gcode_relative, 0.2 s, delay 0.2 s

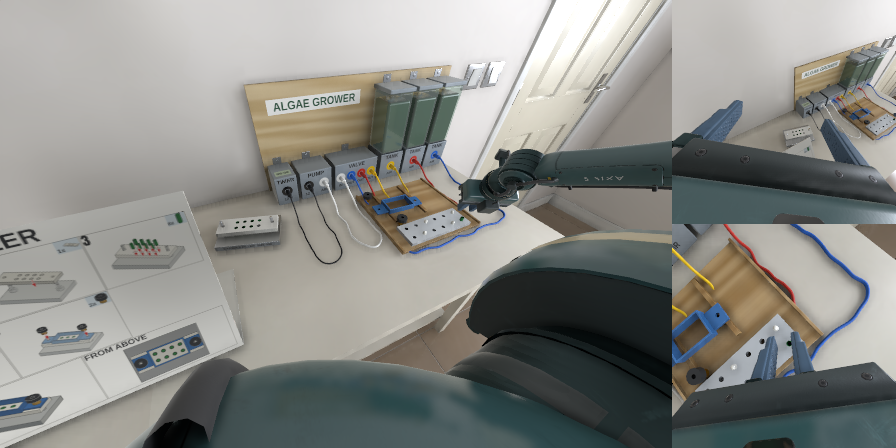R 380 -581 931, 44 -29 -85, -55 -84 0, 20. L 413 173 1360, 82 -46 -35, -56 -79 -26, 110. Base. Head -26 43. Camera 103 -36 1328, 65 -32 -69, -44 -90 0

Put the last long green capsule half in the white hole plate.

T1 G91 G1 X-0.2 Y-0.1 Z-0.8
